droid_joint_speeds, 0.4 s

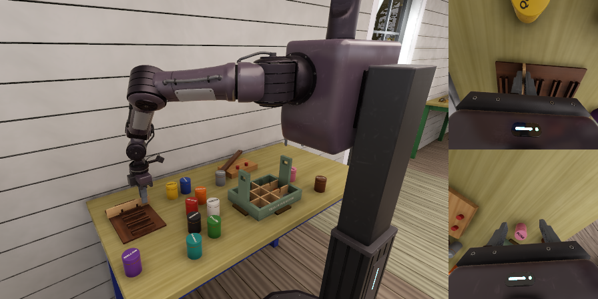R joints 103 67 -120 121 -72 -5 4, 375 -286 155, 0 0 -100, -67 -74 0, 68. L joints 88 50 -128 68 -52 13 -156, 514 425 40, 0 0 -100, -100 -2 0, 5. Torso joints 828. Base. Camera -340 669 575, 75 -55 -37, -60 -80 0

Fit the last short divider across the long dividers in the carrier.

[0.00, 0.01, 0.07, 0.19, -0.16, -0.05, 0.70, 0.38, 0.32, 0.17, 0.14, 0.49, -0.36, -0.17, 0.38, 1.00, -0.001, 0.000, 0.000, 0.000]
